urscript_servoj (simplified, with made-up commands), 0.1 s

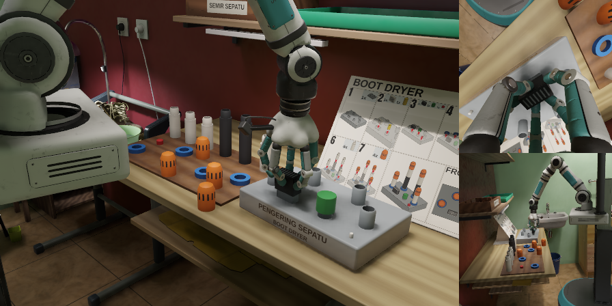R joints 8 30 119 13 30 -33, 524 -39 872, 5 11 -99, 97 23 8, 28, tips 0 -19 147, 34 -11 146, 14 20 146, -12 18 147, -32 -10 146. Torso joints 693. Base. Camera -1 -692 1254, 47 80 -37, 87 -50 1
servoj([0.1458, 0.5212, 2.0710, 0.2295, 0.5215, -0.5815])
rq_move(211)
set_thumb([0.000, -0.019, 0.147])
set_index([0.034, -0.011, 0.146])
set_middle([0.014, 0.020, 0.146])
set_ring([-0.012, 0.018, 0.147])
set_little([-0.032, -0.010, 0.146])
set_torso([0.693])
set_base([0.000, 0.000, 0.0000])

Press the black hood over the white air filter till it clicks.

servoj([0.1293, 0.5580, 2.0064, 0.1524, 0.6077, -0.4907])
rq_move(235)
set_thumb([0.000, -0.012, 0.143])
set_index([0.024, -0.010, 0.143])
set_middle([0.014, 0.017, 0.145])
set_ring([-0.010, 0.008, 0.143])
set_little([-0.024, -0.008, 0.143])
